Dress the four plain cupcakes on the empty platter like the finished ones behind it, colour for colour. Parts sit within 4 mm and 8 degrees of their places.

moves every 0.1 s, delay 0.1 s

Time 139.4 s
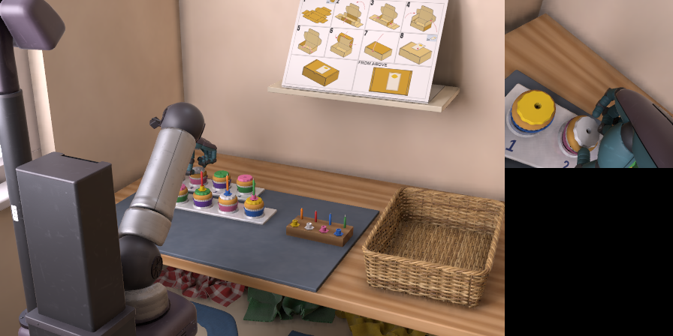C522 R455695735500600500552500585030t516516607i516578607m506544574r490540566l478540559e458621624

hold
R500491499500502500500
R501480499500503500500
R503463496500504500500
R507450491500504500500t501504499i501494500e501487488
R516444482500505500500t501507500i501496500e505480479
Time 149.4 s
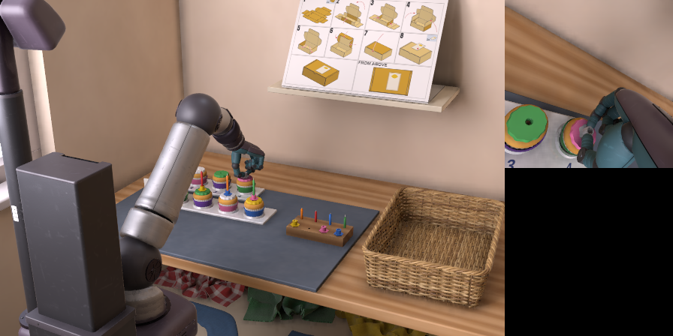C522 R492693718500600502570498571002t518534606i518557608m507544569r490541561l479540555e468612611

hold
hold
hold
R501499498
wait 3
Ri500498499
Rt500501500i500499500
Rt500499500i500501500
Rt500496501i500503500
Rt500494501i499505500
Rt500492501i499509499m500500502r500500502l500500502
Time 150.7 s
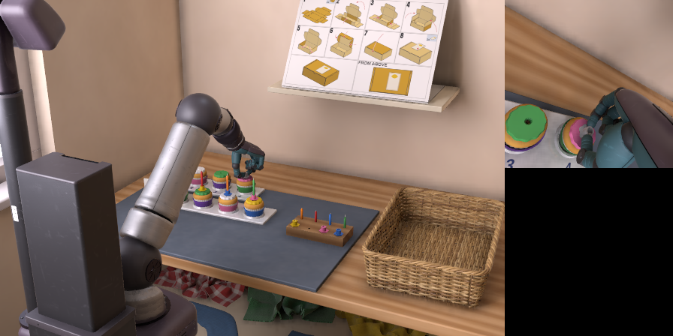C522 R492693717500600502571498571007t518530607i518560608m507544569r490541561l479540555e468612611

Rt500497499i499507499m500500504l500499503
Rt500500499m500500504
R500498499t500501499m500500503r500500502l500499503
R500492499500501500500r500500502
R502485497500502500500r500500502
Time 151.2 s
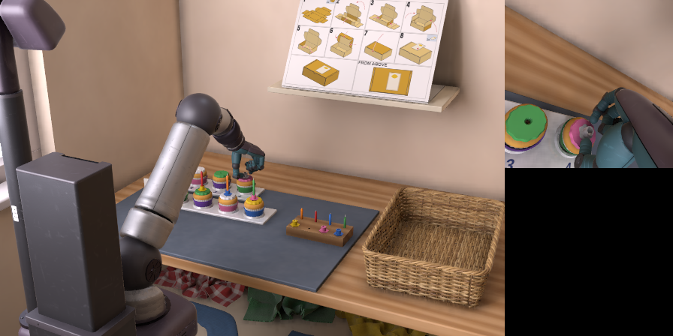C522 R492692717500600502571498571013t518527606i517567607m507544573r490541564l478539559e468612611

R510479486500503500500m500500501r500500502
R520477473500504500500
R530481460500505500500e507481468
R536487452500506500500
R539495448500506500500
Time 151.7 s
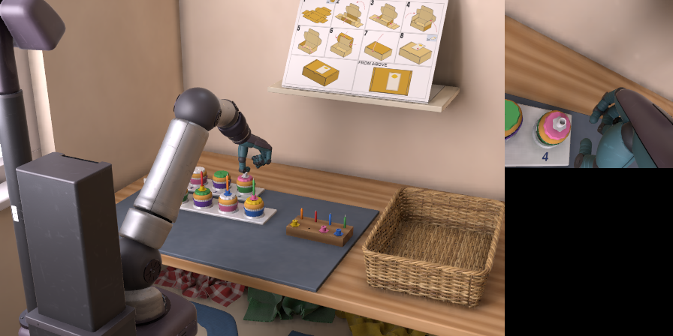C522 R499685708501600502574498567013t518527606i517567607m507544574r490541566l478539560e468607604

R540498447499506500500
R540501447499507500500
R540502447499507501500
R541503446500507501500
R541504446500507500500e504491472
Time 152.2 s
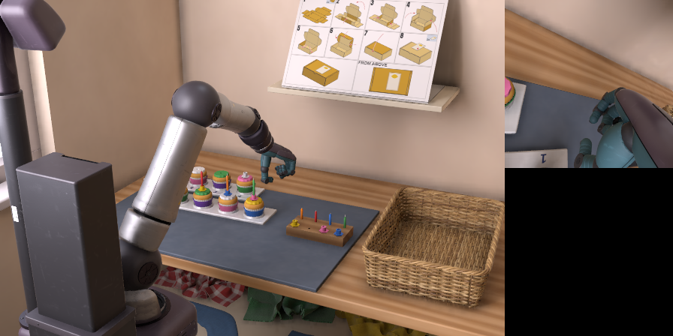C522 R515685686500600502580499559013t518527606i517567607m507544574r490541566l478539560e469600589

R540505446499507500500
R539506447499507500500
R540506447499507500500
R540507447500507500500
R540508447500507500500
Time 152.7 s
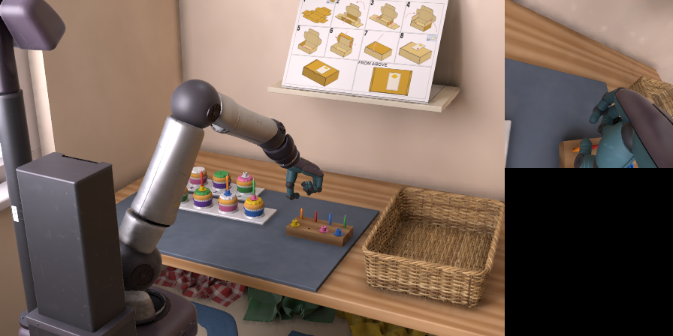C522 R533688661500600501587499550013t518527606i517567607m507544574r490541566l478539560e469596576

R539509448500506500500
R538509450499506500500
R535509453499505500500
R528508463500504500500e510502486
R519506473500504500500
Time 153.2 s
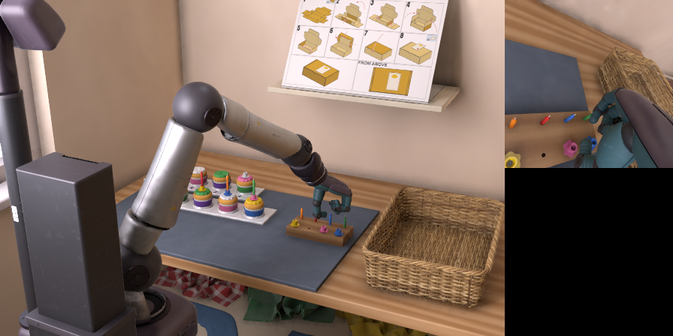C522 R548692640500600500590500543013t518527606i517567607m507544574r490541566l478539560e472596569

R510503485
R504501493
hold
hold
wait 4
R498499500
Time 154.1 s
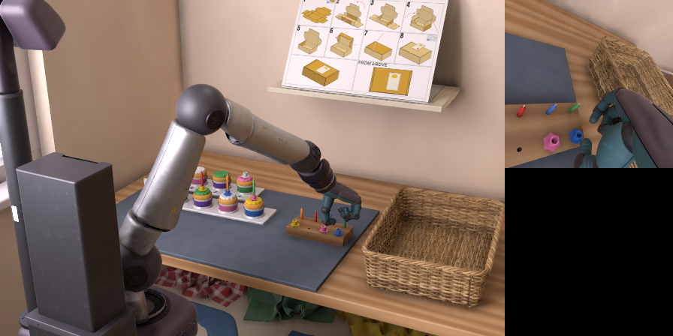C522 R551693636500600500591500541013t518527606i517567607m507544574r490541566l478539560e473596568

hold
hold
hold
hold
R500504500
R500509500
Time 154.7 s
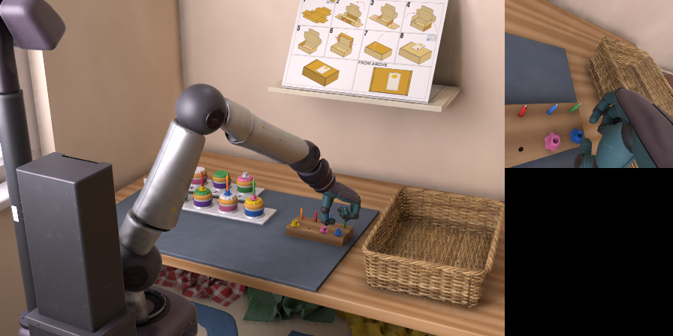C522 R551693637500600500591500541013t518527606i517567607m507544574r490541566l478539560e473596568

R499514500
R499515499
R499513499
R500511499t500505500i501495500
R500508499
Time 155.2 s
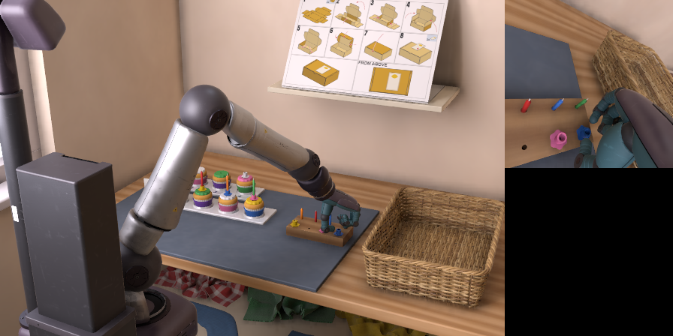C522 R551699637500600500591500541012t518528606i517566607m507544574r490541566l478539560e475597571

R500505499
Rt500502500i500496500
Ri500496501
Rt500502500i500496500
Rt500503500i501495500
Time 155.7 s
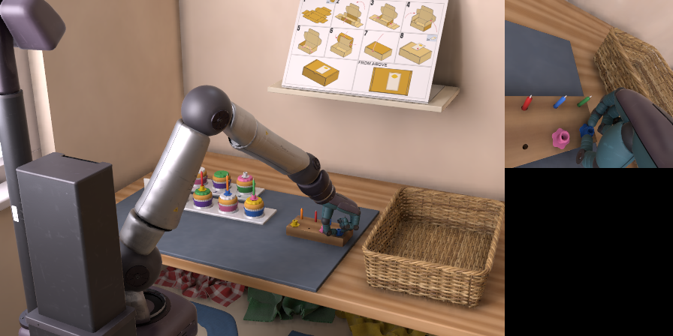C522 R551700637500600500591500541004t518532607i518559608m507544574r490541566l478539560e475598571

Rt500504500i501495500
Rt500500499i500498499
Rt500501498m500500497r500500497l501500498
hold
Rt500504499i500497499m500500497l501500497
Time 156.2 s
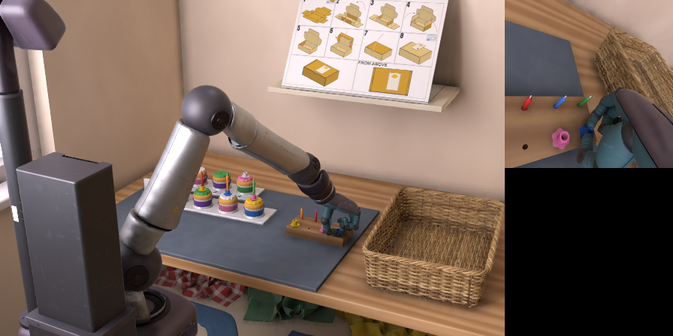C522 R551700637500600500591500541002t517533606i518557608m507544572r490541564l479539558e475598571

Rt500502500m500500497r500500497
hold
Rm500500498r500501498l500501498
hold
hold
R499493499
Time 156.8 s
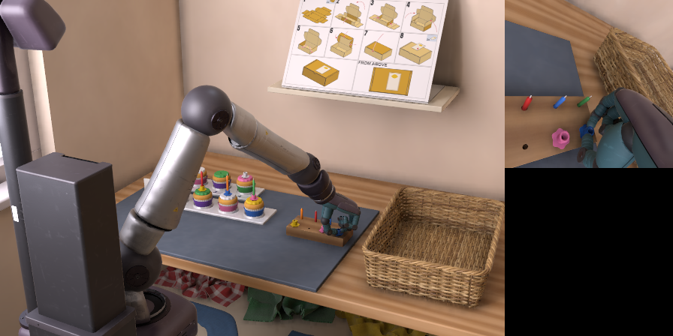C522 R551700637500600500591500541002t517533607i518557608m507544569r491541561l479540555e475598571

R499485500
R499476500500499500500
R497470502500497500500
R489465510500496500500
R478463520500495500500
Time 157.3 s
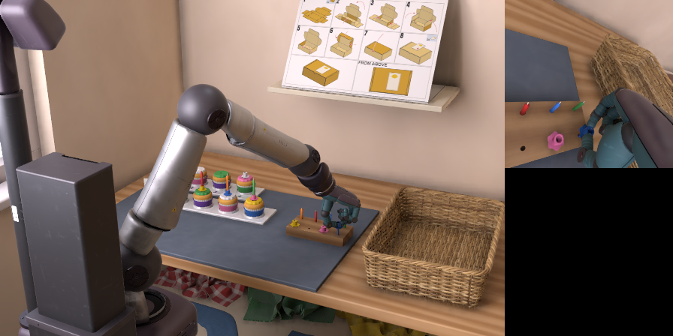C522 R550692637500600500591500542002t517534607i518557608m507544569r491541561l479540555e472595568

R466467531500494500500e485493498
R459473539500493500500
R454480543501493500500
R452485545501492500500
R451489546501492500500
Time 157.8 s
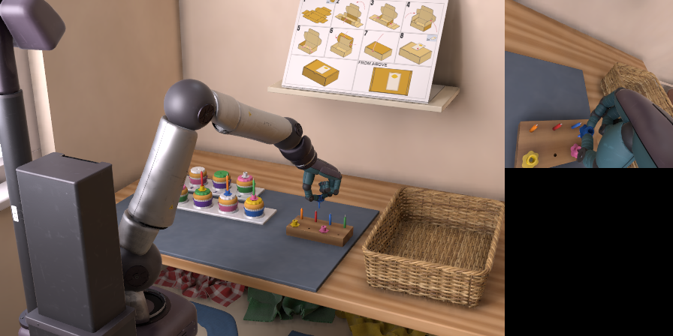C522 R538681650500600500587499550002t517534607i518557608m507544569r491541561l479540555e467593569

R451491547500492500500
R451493547500492500500
R451495547500491500500
R451497546501491501500e503506520
R451497547501491500500e505508522
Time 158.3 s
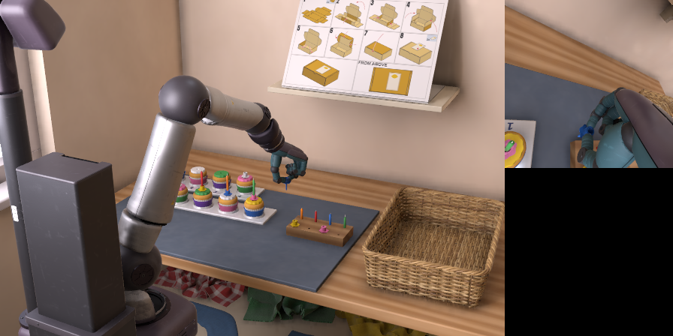C522 R516677673500600501579499561002t517534607i518557608m507544569r491541561l479540555e464594578

R451498546501491500500
R451498547501491500500
R451500547501491500500
R451501547501491500500
R451501546501491500500
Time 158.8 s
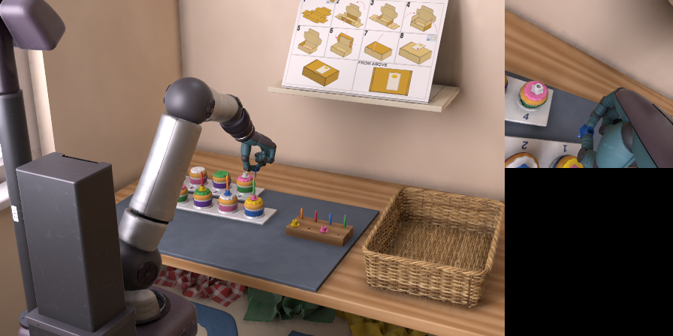C522 R497677692500600502572499570002t517534607i518557608m507544569r491541561l479540555e466597587

R451502546501492500500
R452503546501492500500e497520539
R452504547500492500500e496523541
R452505547500492500500e493525542
R452506546501493500500e488527543
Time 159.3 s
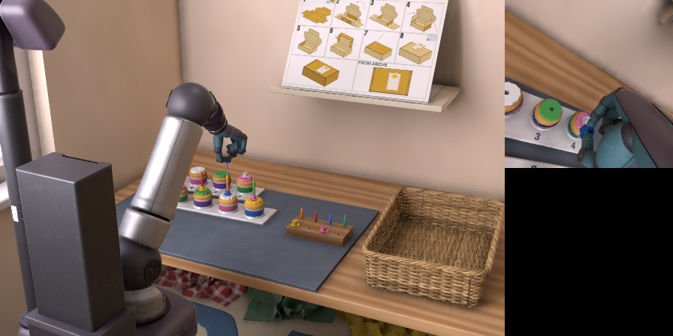C522 R475678715500600502562499579002t517534607i518557608m507544569r491541561l479540555e464607606

R453508544501494500500
R457510540501494500500
R466510531501495500500
R477508522501495500500
R487504511
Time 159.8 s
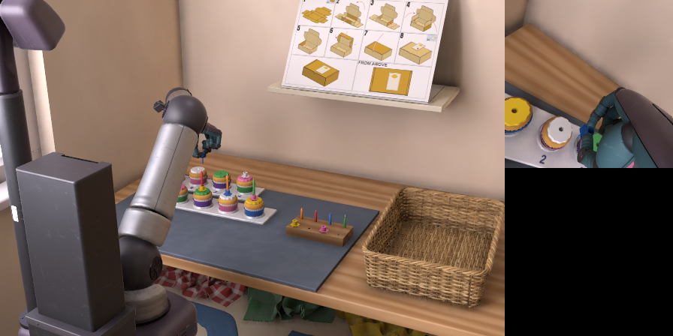C522 R458682733500600502554498584002t517534607i518557608m507544569r491541561l479540555e458617621

R495501505
hold
hold
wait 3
R501499498
R502498497t501503499
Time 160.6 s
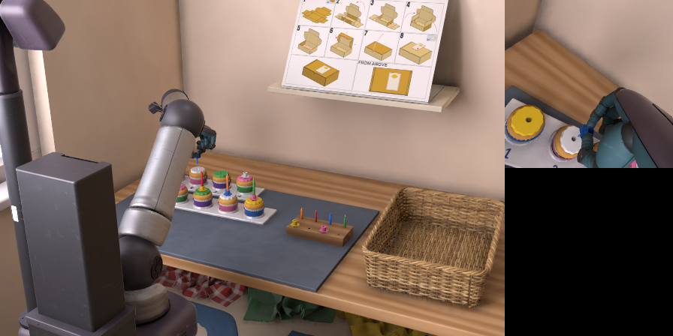C522 R456683735500600503553498585002t517534607i518557608m507544569r491541561l479540555e458618622

hold
hold
R500499499
hold
hold
R500503498
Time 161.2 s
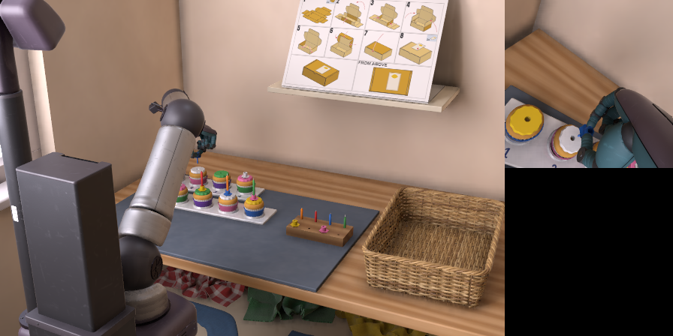C522 R456683735500600503553498585002t518534607i518557608m507544569r491541561l479540555e458618622

R500507498
R501509498
R501509499
R501509499
R500509499
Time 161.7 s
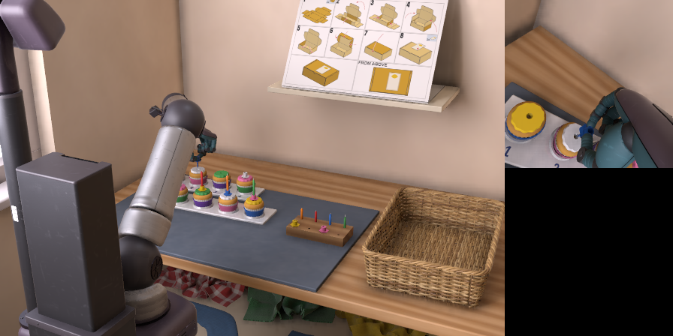C522 R456687735500600503553498585002t518534607i518557608m507544569r491541561l479540555e458619622

R500510499
R500510499
R501510499
R501509499
R501507498
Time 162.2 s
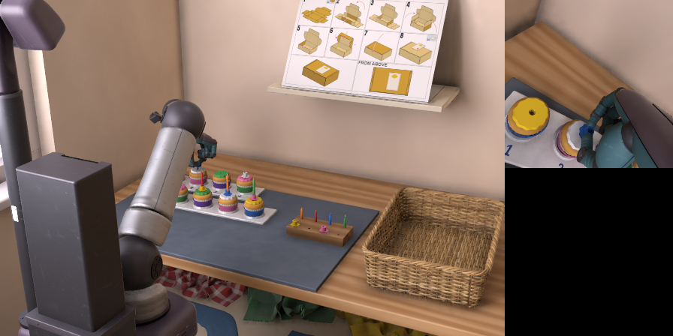C522 R456691735500600503553498585002t518534607i518557608m507544569r491541561l479540555e458620623

R500504498
R500502499
R500500499
hold
hold
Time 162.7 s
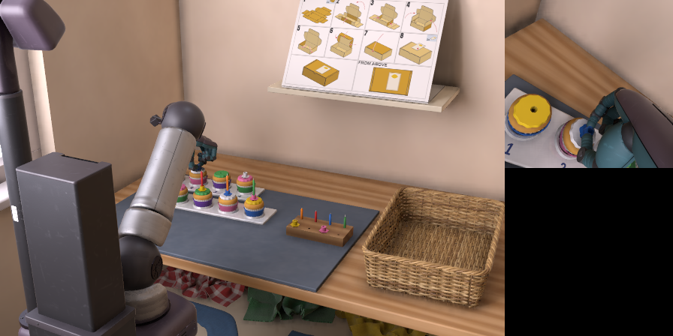C522 R456693735500600503553498585002t518534607i518557608m507544569r491541561l479540555e458620623

Rt500502499i500498499
Rt500501500i500499500
Rt500499500i500501500
Rt500496501i500503500
Rt500494501i499505500
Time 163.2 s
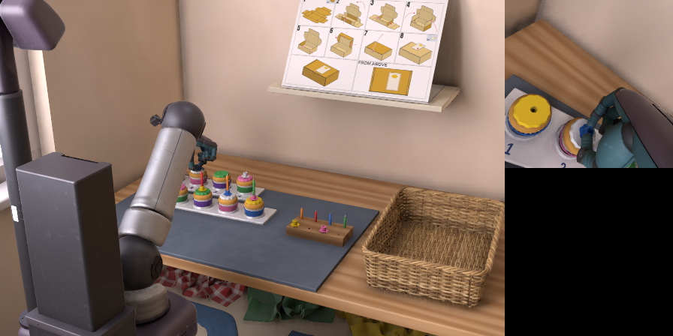C522 R456693735500600503553498585004t518532607i518558609m507544569r491541561l479540555e458620623

Rt500492500i499509499m500500503r500500502l500500502
Rt499497499i499507499m500500504r500499503l500499503
Ri500504499m499500504r500498503l500499504
R500498499m499500503r500499503
R500491499500502500500i500501500
